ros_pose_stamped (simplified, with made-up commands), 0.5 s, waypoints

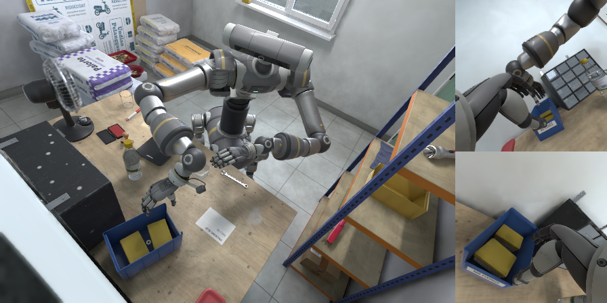R 744 -439 153, 9 -11 -99, 34 -93 13, 74, tips 13 -4 105, 18 83 105, 3 82 106, -10 83 103, -23 82 89. L 603 -234 192, 20 -76 -62, -31 55 -78, 58, tips 13 -4 104, 18 -74 105, 3 -75 105, -10 -75 102, -23 -76 91. Camera 1125 -405 852, -64 24 -73, 19 97 16
right_pose: {position: {x: 0.7440, y: -0.4395, z: 0.1532}, orientation: {x: 0.982, y: 0.175, z: 0.035, w: 0.060}}
right_gripper: {position: 0.0739}
right_thumb: {thumb_x: 0.0127, thumb_y: -0.0041, thumb_z: 0.1048}
right_index: {index_x: 0.0175, index_y: 0.0826, index_z: 0.1054}
right_middle: {middle_x: 0.0030, middle_y: 0.0822, middle_z: 0.1055}
right_ring: {ring_x: -0.0102, ring_y: 0.0829, ring_z: 0.1026}
right_little: {little_x: -0.0228, little_y: 0.0823, little_z: 0.0887}
left_pose: {position: {x: 0.6029, y: -0.2345, z: 0.1921}, orientation: {x: -0.187, y: 0.880, z: -0.436, w: 0.023}}
left_gripper: {position: 0.0578}
left_thumb: {thumb_x: 0.0125, thumb_y: -0.0041, thumb_z: 0.1043}
left_index: {index_x: 0.0176, index_y: -0.0744, index_z: 0.1054}
left_middle: {middle_x: 0.0031, middle_y: -0.0746, middle_z: 0.1054}
left_ring: {ring_x: -0.0104, ring_y: -0.0746, ring_z: 0.1019}
left_little: {little_x: -0.0233, little_y: -0.0764, little_z: 0.0911}

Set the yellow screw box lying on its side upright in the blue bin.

finished: true
